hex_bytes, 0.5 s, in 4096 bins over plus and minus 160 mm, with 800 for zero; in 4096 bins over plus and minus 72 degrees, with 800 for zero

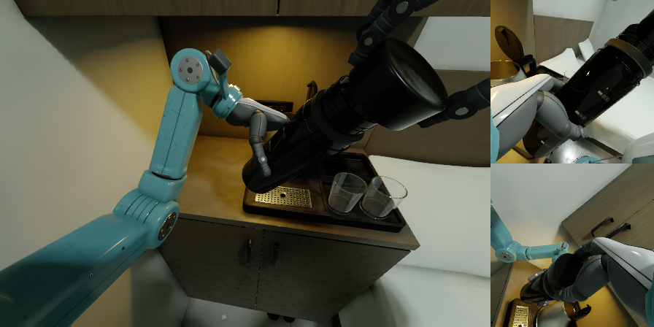R 139 48 175, -36 83 42, -72 -54 44, 68, tips 15 5 124, 21 88 125, 4 88 125. L 71 209 257, 33 61 -72, -83 -17 -53, 70, tips 10 -6 124, 21 -91 126, 4 -92 125. Camera 430, 0 63 77, 100 0 0

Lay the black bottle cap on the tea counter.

B237CC9FA95F8728A172C8008008008008008008008008006D175F6158E38DE7D06AF800800800800800800800800800
